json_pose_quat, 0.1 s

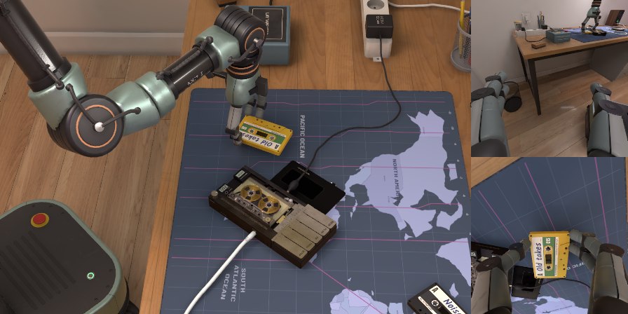R 431 -402 49, 2 1 -100, 91 41 2, 59, tips 0 -38 145, 12 38 146, -12 38 146. L 503 355 78, 33 -90 -28, -94 -33 -4, 126, tips 0 75 145, 12 -74 147, -12 -74 147. Camera -249 -1206 1137, 42 52 -75, 75 -66 -4
{"right": {"position": [0.431, -0.402, 0.049], "rotation": [0.007, 0.545, 0.838, 0.008], "gripper": 0.059, "thumb": [0.000, -0.038, 0.145], "index": [0.012, 0.038, 0.146], "middle": [-0.012, 0.038, 0.146]}, "left": {"position": [0.503, 0.355, 0.078], "rotation": [0.334, 0.644, -0.473, 0.500], "gripper": 0.126, "thumb": [0.000, 0.075, 0.145], "index": [0.012, -0.074, 0.147], "middle": [-0.012, -0.074, 0.147]}}

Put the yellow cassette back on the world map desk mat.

{"right": {"position": [0.429, -0.396, 0.049], "rotation": [0.006, 0.477, 0.879, 0.008], "gripper": 0.044, "thumb": [0.000, -0.026, 0.143], "index": [0.012, 0.030, 0.145], "middle": [-0.012, 0.029, 0.145]}, "left": {"rotation": [0.334, 0.643, -0.473, 0.501]}}
